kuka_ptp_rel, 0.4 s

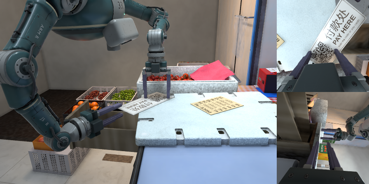R joints -14 52 -66 76 17 67 86, 139 -121 919, 51 86 0, -4 2 100, 26. L joints 68 25 -103 111 62 -72 5, 250 44 917, 1 -9 -100, -100 -6 0, 80. Torso joints 675. Camera 375 -784 1237, -22 91 -34, 97 22 -5

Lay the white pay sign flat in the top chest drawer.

R: PTP_REL {A1 -2.24, A2 -2.07, A3 0.45, A4 -1.17, A5 2.12, A6 0.34, A7 -1.43}
